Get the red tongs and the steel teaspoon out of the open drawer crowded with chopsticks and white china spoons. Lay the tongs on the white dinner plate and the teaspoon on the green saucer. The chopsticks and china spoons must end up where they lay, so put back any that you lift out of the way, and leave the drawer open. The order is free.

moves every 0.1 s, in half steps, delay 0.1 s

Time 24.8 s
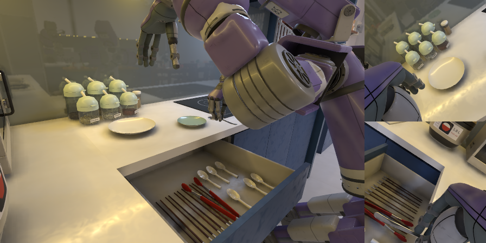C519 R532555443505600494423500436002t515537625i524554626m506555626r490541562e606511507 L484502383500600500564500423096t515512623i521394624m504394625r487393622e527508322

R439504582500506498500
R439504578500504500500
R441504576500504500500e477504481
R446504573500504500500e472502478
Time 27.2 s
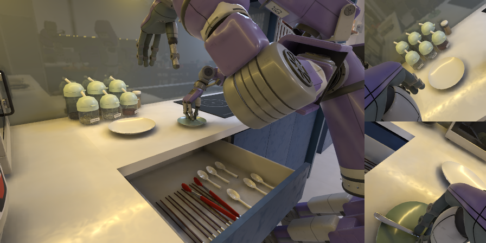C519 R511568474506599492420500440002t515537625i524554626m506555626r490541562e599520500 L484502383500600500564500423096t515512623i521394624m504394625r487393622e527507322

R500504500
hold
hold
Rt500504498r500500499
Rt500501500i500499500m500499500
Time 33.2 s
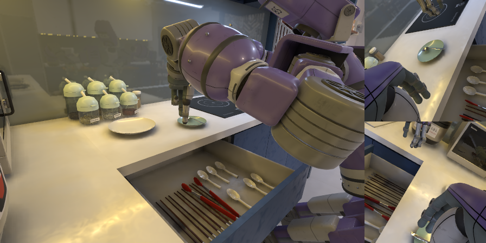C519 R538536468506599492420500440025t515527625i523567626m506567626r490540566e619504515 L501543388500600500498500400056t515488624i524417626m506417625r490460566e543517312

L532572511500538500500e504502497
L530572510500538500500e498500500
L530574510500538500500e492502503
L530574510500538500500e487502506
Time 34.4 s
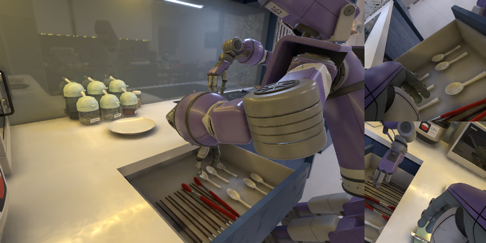C519 R538536468506599492420500440025t515527625i523567626m506567626r490540566e619504515 L520587394500600500426500432058t515489624i524417626m506417625r490460567e531517319

L504512501
hold
hold
L503514504
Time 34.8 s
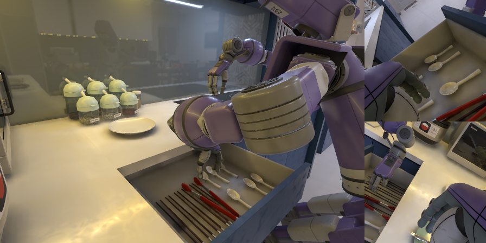C519 R538536468506599492420500440025t515527625i523567626m506567626r490540566e619504515 L521590395500600500424500435058t515489624i524417626m506417625r490460567e530517320

L505532507
L510556513e468490527
L515576518500502500500e456492541
L515584520
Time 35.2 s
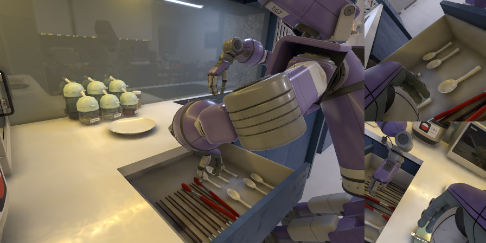C519 R538536468506599492420500440025t515527625i523567626m506567626r490540566e619504515 L523599397500600500424500435058t515489624i524417626m506417625r490460567e523515326

L513578516
L509566509
L505550503
L500532500
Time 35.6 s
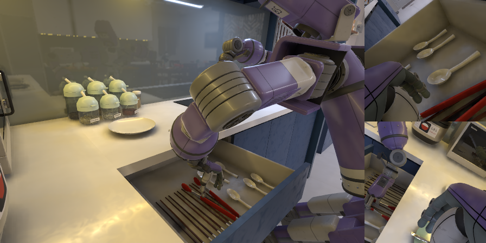C519 R538536468506599492420500440025t515527625i523567626m506567626r490540566e619504515 L525615400500600499423500436058t515489624i524417626m506417625r490460567e512513339

L500520500
L500510500
hold
hold
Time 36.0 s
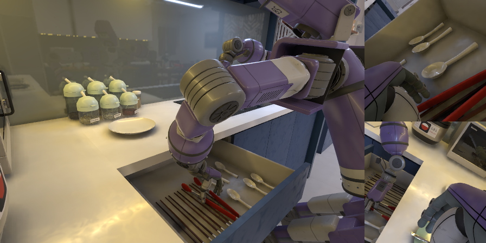C519 R538536468506599492420500440025t515527625i523567626m506567626r490540566e619504515 L525619400500600500423500436058t515489624i524417626m506417625r490460567e511513341

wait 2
Lt500497500i500502500m500503500
Lt500495500i500505500m500505500
Lt500495500m500505500
Lt500496500i500505500m500505500
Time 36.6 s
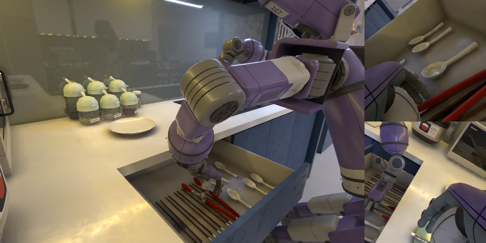C519 R538536468506599492420500440025t515527625i523567626m506567626r490540566e619504515 L525618400500600500423500436050t515486625i524421626m506421625r490460567e511513341

Lt500501500i500505500m500505500
Li500506500m500505500
Li500506500m501500500
Li500506500m500499500
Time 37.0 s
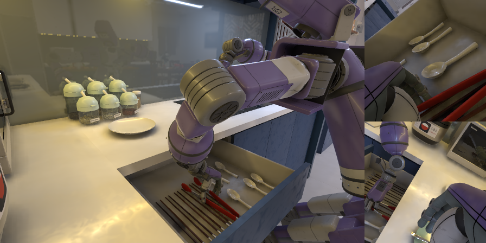C519 R538536468506599492420500440025t515527625i523567626m506567626r490540566e619504515 L525618400500600500423500436046t515487625i524427626m506425626r490460567e511513341

Lt500497500i500501500m500502500
Lt500493499i499502499m500504499r500500498
Lr500500497
Lt500493499i500504499m500503499r500500497
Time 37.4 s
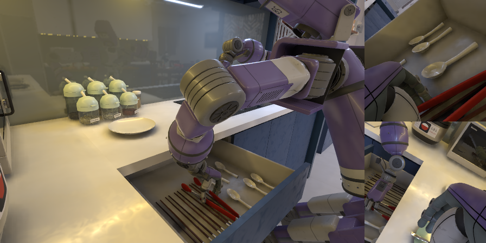C519 R538536468506599492420500440025t515527625i523567626m506567626r490540566e619504515 L525618400500600500423500436043t515485624i523428625m507426625r490460565e511513341

Lm500503500r500500497
Lt500496500m500503500r500500497
Lt500496500i500504500m500503500
hold
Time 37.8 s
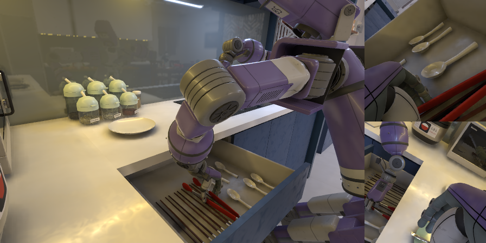C519 R538536468506599492420500440025t515527625i523567626m506567626r490540566e619504515 L525619400500600500423500436040t515483624i524430625m507428625r490460561e511513341

L500494500t500495500m500503500r500499499
L500490500
L500484500t501494499i499504499m500503499r500499499
L500482500
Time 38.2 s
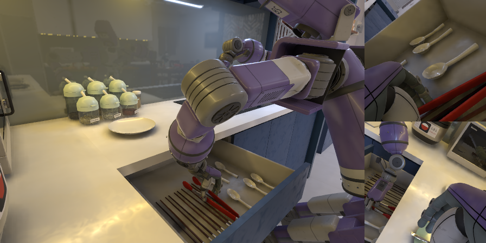C519 R538536468506599492420500440025t515527625i523567626m506567626r490540566e619504515 L525617400500600500423500436037t515482624i524431626m507429626r490459560e512513339

L500486500
L500494500
hold
hold
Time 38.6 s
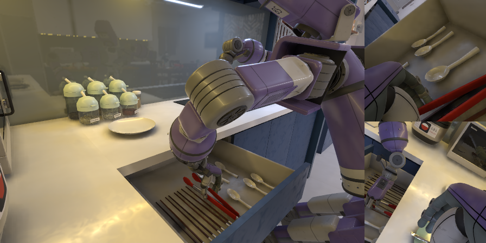C519 R538536468506599492420500440025t515527625i523567626m506567626r490540566e619504515 L525615400500600500423500436035t516481624i524432625m507430625r490459560e513513338

Lt500494499i500505499m500504499
Lt500488498i499508498m499507498
L500494500500496500500t501481496i499510497m499509497r500499498
L500488498500490500500i499509498
L501476494500482500500t502486497i499509498m500507498r500499498
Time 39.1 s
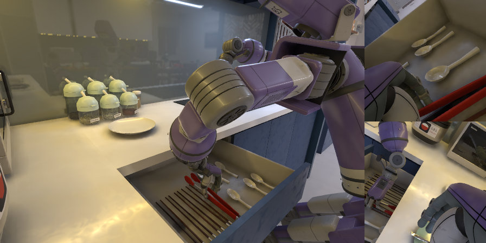C519 R538536468506599492420500440025t515527625i523567626m506567626r490540566e619504515 L525614400500600500425500434019t515471622i523437624m506436623r490458559e515514335

L503466491500476500500t501491498i499509498m500506499r500499498
L503458491500470500500t501492499i499509498m500506500
L502454490500464500500t501491498i499509498
L500450488500462500500t501490497i499508498m500505499r500500499
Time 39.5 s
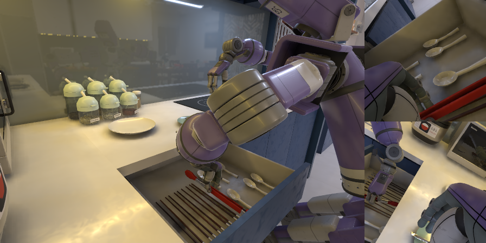C519 R538536468506599492420500440025t515527625i523567626m506567626r490540566e619504515 L525607398500600500439500421009t515466622i523443624m506442623r490457556e528518321

L500450488500462500500t501489497i499508498m500505499
L502450488500462500500i499509498m500506499
L500448488500464500500t501488496e571510463
L494440489500466500500t502486496i499510497m500507498
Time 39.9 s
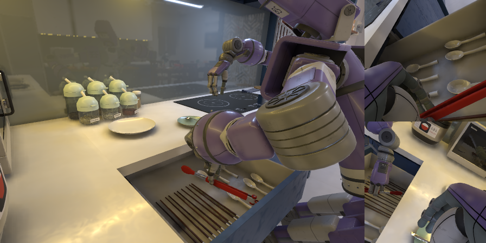C519 R538536468506599492420500440025t515527625i523567626m506567626r490540566e619504515 L525596395500600500464500407007t515466623i523445625m506444624r490457556e544519312

L487430492500470500500t502485496
L479418493500476500500i498510497m499507497
L471408494500478500500t502483495m499508497
L466404501500480498500
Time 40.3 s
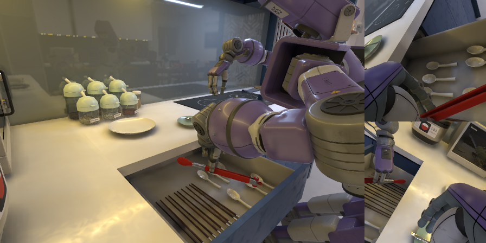C519 R538536468506599492420500440025t515527625i523567626m506567626r490540566e619504515 L522579393500600500484500401006t515466624i524446625m506444625r490457556e553520308

L465408511500482498500e482492505
L460418528500484498500e456486515
L454432545500486498500e431480526
L442450561502486498500
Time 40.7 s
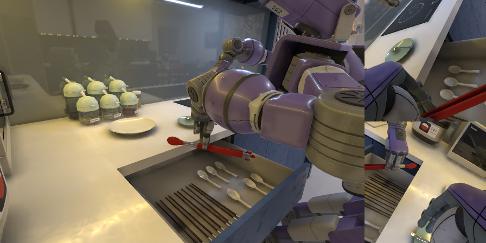C519 R538536468506599492420500440025t515527625i523567626m506567626r490540566e619504515 L514561397501600500497500400006t514466624i524446625m506444625r490457556e545517311

L431466569501486496500
L419476569502486498500
L415486565500486498500
L409494566500486498500
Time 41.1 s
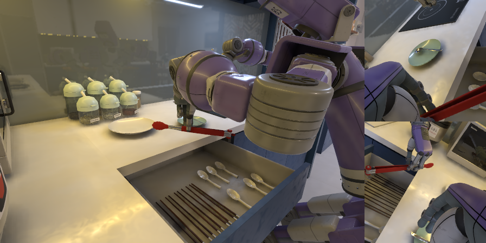C519 R538536468506599492420500440025t515527625i523567626m506567626r490540566e619504515 L498554411504600501508500400006t514466624i524446625m506444625r490457556e526513323

L409498564502486498500
L407500565502486498500
L409500564502488500500
L410500564500488500500
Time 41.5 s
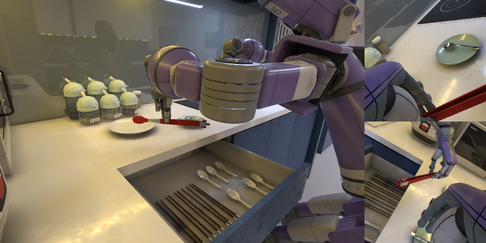C519 R538536468506599492420500440025t515527625i523567626m506567626r490540566e619504515 L479553426507600501518500402006t514466624i524446625m506444625r490457556e512508339

L409500566500486500500
Re502500500 L409500564502486498500e459488591
L410500562502488498500t503483494i498510496
L418502557500488500500
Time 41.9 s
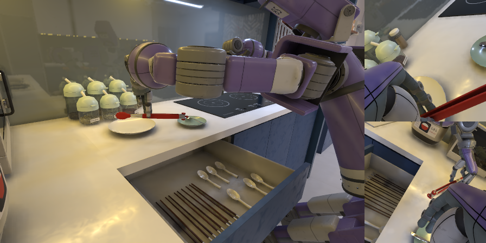C519 R538536468506599492420500440025t515527625i523567626m506567626r490540566e619504515 L460553440509600503527500404006t514466624i524446625m506444625r490457556e503505359

L430502547500490502500
L450502532500492500500
L468500519
L483500507500498502500
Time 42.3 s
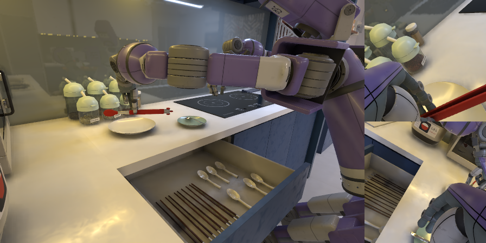C519 R538536468506599492420500440025t515527625i523567626m506567626r490540566e619504515 L447553449511599503533500406006t515466624i524446625m506444625r490457556e500504374

hold
hold
hold
L500500500
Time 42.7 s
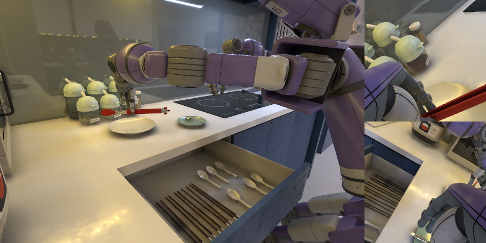C519 R538536468506599492420500440025t515527625i523567626m506567626r490540566e619504515 L445553450510599504534500406006t515466624i524446625m506444625r490457556e500504374

hold
L500504500
L498512502
L497524505
L495538507498500502500
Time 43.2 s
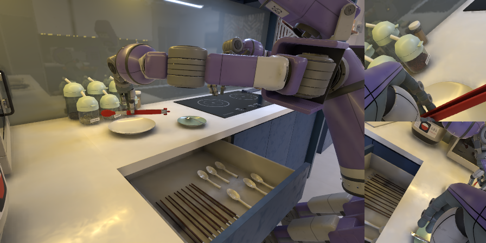C519 R538536468506599492420500440025t515527625i523567626m506567626r490540566e619504515 L445555450509599504534500406006t515466624i524446625m506444625r490457556e500505375

L495542507t504483494i497511495
L497536505
L498526502
L500516500
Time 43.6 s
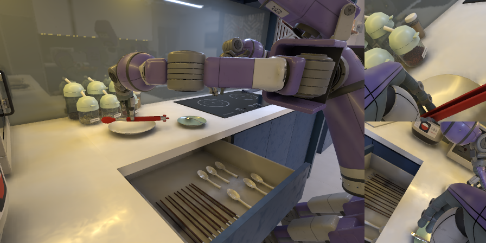C519 R538536468506599492420500440025t515527625i523567626m506567626r490540566e619504515 L444563451509600503534500406006t515466624i524446625m506445625r490457556e500508377

L500508500
hold
hold
L500504500t502491497i499505498m500503498
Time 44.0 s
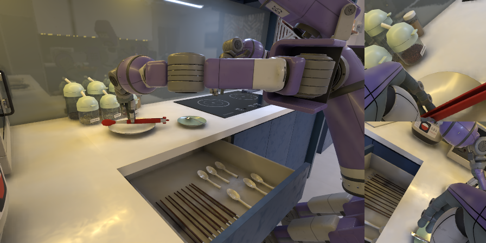C519 R538536468506599492420500440025t515527625i523567626m506567626r490540566e619504515 L444564452508600503534500406006t515467624i524446625m506445625r490457556e500508377

Lt500499500i500499500m500500501
Lt500501500m500499500
Lt500501500i500498500m500498500
Lt500501499i500498499m500498499
